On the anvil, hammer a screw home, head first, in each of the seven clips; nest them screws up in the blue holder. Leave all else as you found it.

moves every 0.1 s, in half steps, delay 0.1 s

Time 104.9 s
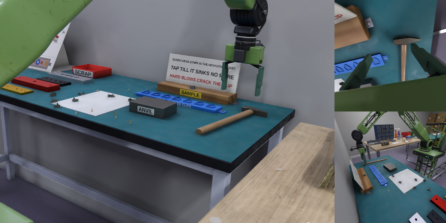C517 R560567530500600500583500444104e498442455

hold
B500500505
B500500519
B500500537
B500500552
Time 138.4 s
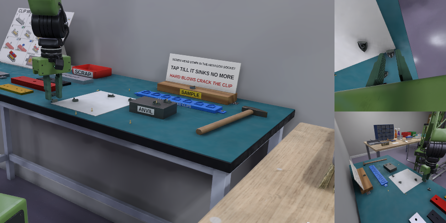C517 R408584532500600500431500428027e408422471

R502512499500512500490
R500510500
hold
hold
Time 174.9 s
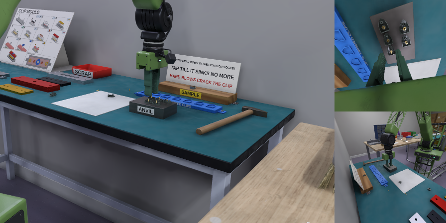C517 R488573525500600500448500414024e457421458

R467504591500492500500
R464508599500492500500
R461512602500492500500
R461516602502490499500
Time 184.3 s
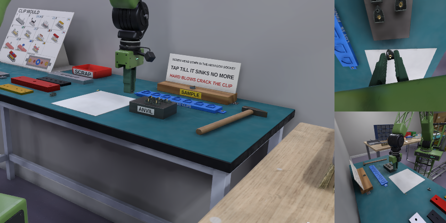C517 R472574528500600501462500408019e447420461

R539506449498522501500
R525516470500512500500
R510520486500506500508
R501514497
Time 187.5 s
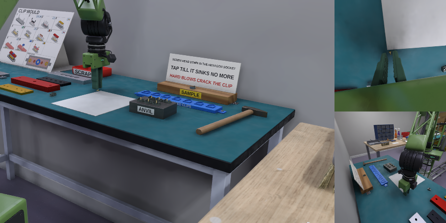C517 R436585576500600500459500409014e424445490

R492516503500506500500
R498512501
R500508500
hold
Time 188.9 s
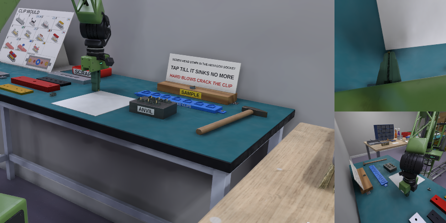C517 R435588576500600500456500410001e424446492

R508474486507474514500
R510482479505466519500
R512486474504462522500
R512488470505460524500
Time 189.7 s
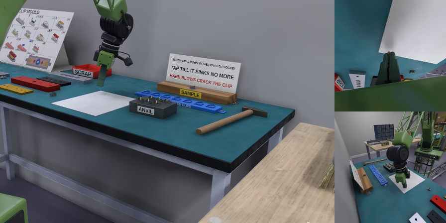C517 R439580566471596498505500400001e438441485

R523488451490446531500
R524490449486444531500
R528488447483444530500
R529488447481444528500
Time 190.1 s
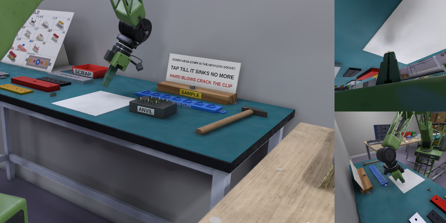C517 R444578556454586477544500410001e447447487

R531488446477444525500
R535490445476444522500
R537488444473444519500
R538488446470444517500
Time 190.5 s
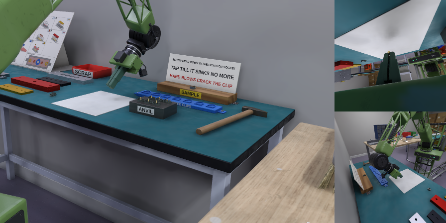C517 R451575544455571446577501436001e452457493

R541488449469442514500
R543488450467442510500
R544488452466442506500
R547490453465442502500
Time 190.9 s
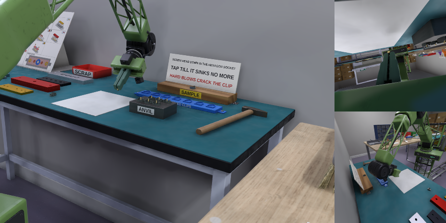C517 R459572533476552418596501473001e449466499

R549488454466442500500
R549488459466442495500
R549490461468442493500
R549492465469442490500
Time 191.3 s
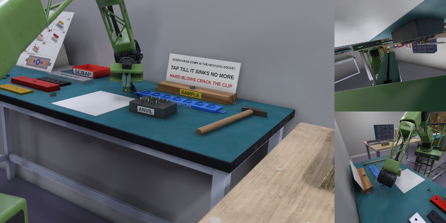C517 R470570522513529405599501514001e442470503

R543496471472448489500
R535502479478456487500
R522510490486470490500
R509518497494484496500
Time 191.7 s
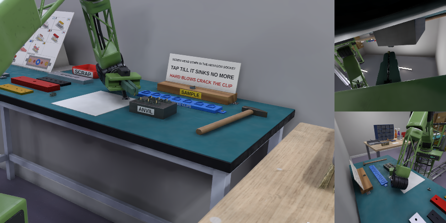C517 R479569516549507413587501549001e436470505

R504514500499492498500
hold
hold
hold
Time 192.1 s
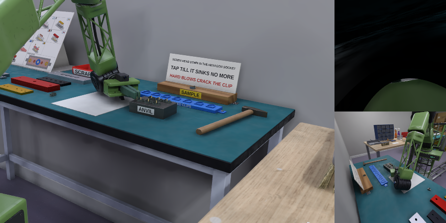C517 R480571515555504417583500555001e434472506

R498500501500500500510
hold
R500500500500500500504
hold
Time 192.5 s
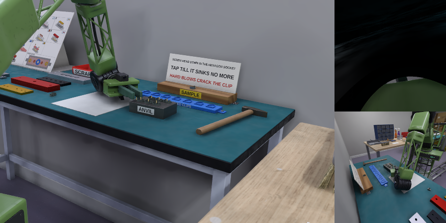C517 R480571515555504417583500555016e434472506

hold
hold
hold
hold
hold
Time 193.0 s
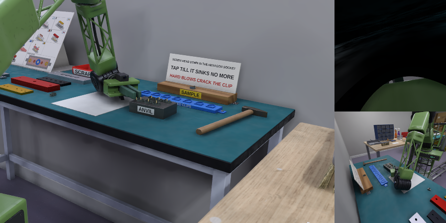C517 R480571515555504417583500555008e434472506

R500500500500500500510
hold
hold
R500498500
R495496508
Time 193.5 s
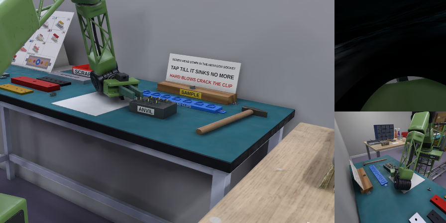C517 R480571515555504417583500555018e434472506

R483492523
R482494526
R490496514
hold
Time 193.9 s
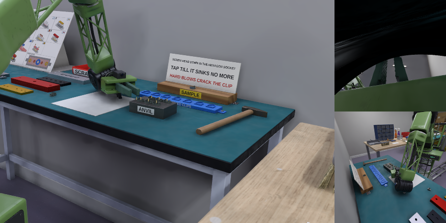C517 R477570519555504417583500555018e432472507

hold
hold
R500502500508500505496
R500504500519500512500
R500502500525500516500
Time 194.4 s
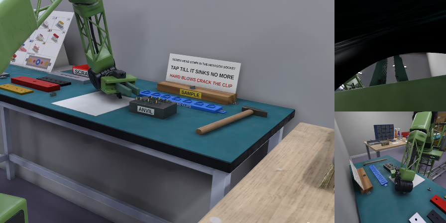C517 R477570520555507417583500555017e432471506

R500504500528500519500
R500504500531500521500
R499504498531500521500
R500506500529500521500
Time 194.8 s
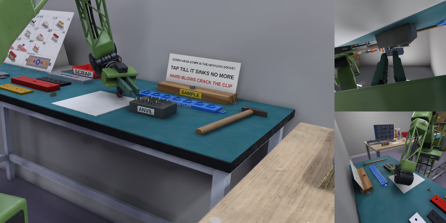C517 R478571519553531421583500555014e432460500

R500504500528500519500
R500504500530502519500
R500504500531502521500
R500504500531500521500
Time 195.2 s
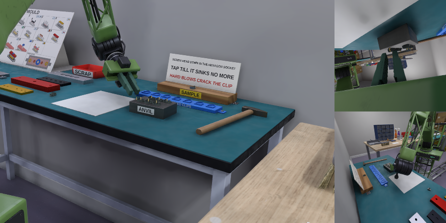C517 R477572520546555430583500555014e434448491

R499504503530500519500
R499504503528500519500
R501506502529500521500
R498504501531500521500
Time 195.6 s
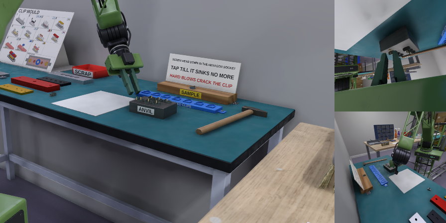C517 R477573520537575445583500555014e437437482

R499504503531500521500
R499504503529500521500
R499504503528500519500
R499502503530500519500
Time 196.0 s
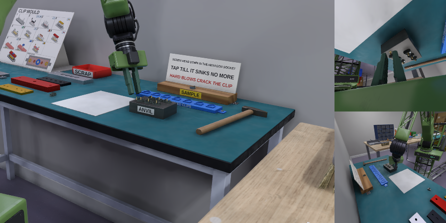C517 R477574520524590463583501555014e441428472

R497502503531500521500
R499502503529500521500
R499502503528500519500
R499502503525500516500
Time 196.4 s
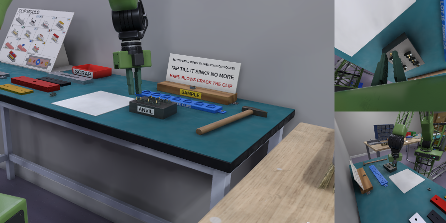C517 R477575521510598484583501555014e446422463

R497500503522500513500
R499500503514500508500
hold
hold
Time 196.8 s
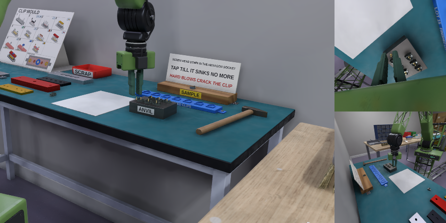C517 R476575521500600500583500555014e450418458

hold
R500504500500504500500
R498510501500508500500
R500512500
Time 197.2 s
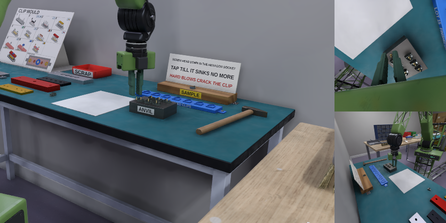C517 R476575521500600500584500554014e450419458

R500512500500502500486
R500508500
hold
R501502502
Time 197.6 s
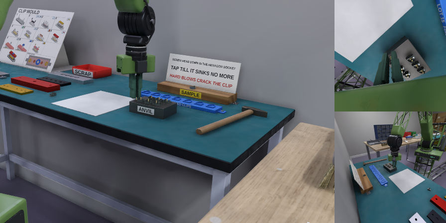C517 R476578521500600500585500552002e450420460

hold
hold
hold
R494488502500504500500
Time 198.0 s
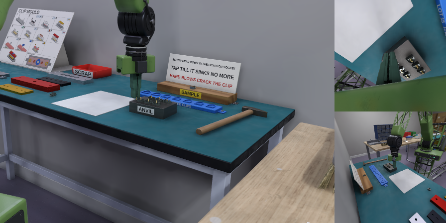C517 R476578521500600500585500552001e451420460

R485476506500508500500
R461476516500518500500
R439488527500528500500
R426494531500534500500
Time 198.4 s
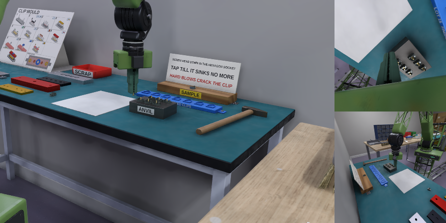C517 R472574523500600500589500546001e447418459

R424496532501534502500
R423500533501534502500
R423502533500534500500
R423502533500536500500
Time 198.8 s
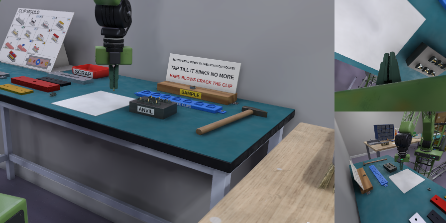C517 R456573530500600500598500521001e437418462

R424504532500536500500
R424506532501534502500
R423506533501534502500
R425508534500534500500
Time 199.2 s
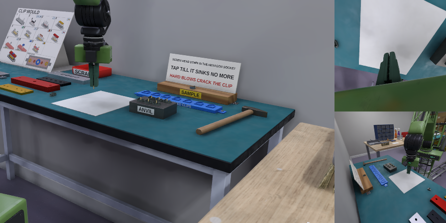C517 R439574537500600500600500495001e426420467

R423508535500534500500
R423510533501536502500
R424512532501536502500
R424514532500534500500
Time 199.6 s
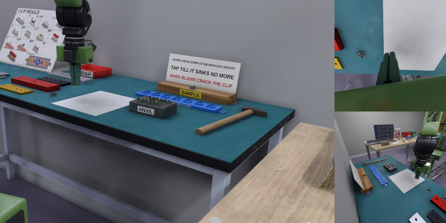C517 R422576545500600500595500468001e416423472

R426516531500532500500
R436518528500530500500
R453520522500524500500
R473516512501514502500
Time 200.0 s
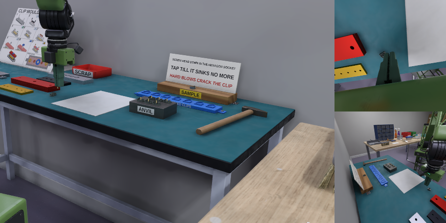C517 R406579551500600499584499446001e406428477

R489512504501508502500
R498512501
R500510500
hold
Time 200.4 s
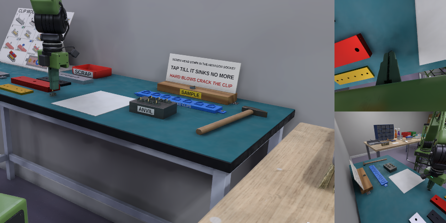C517 R403582553500600500579500439001e404430479

R500500500
hold
hold
R500500500500496496500
R500502500501494491500
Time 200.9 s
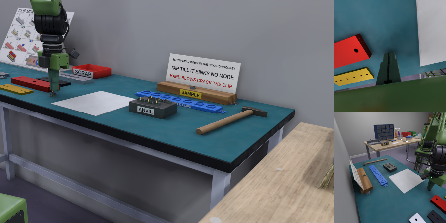C517 R403583553500600500580500439001e404431480

hold
R500502500
R502504499
hold
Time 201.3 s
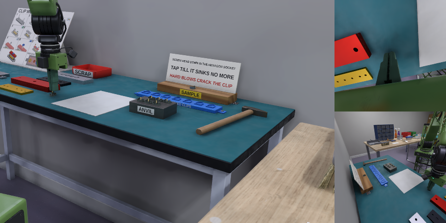C517 R403583553503600500581497442001e403431480

hold
hold
R500504500
R500508500
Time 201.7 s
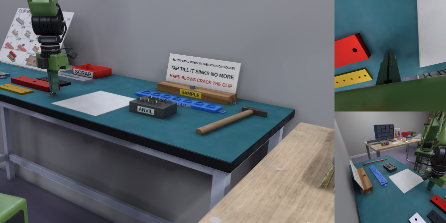C517 R403584553503600500581497442001e403431480

hold
hold
R500500500
R500496500
hold
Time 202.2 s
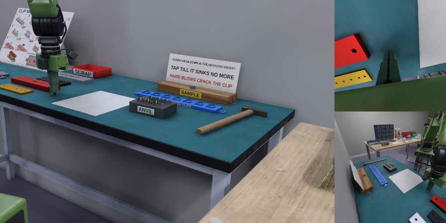C517 R403584553503600500581497442001e403431480

hold
hold
R500500500498502501500
R500500500494504500500
hold
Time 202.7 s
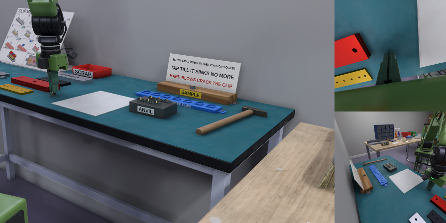C517 R403584553503600500581497441001e403431480

hold
hold
hold
hold
R500500500502500499500
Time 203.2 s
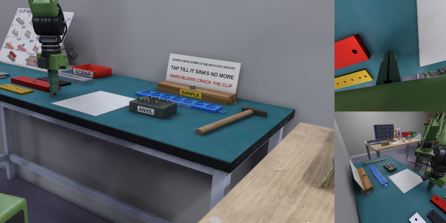C517 R403584553503600497580496440001e403432481

R500500500504502499500
hold
hold
hold
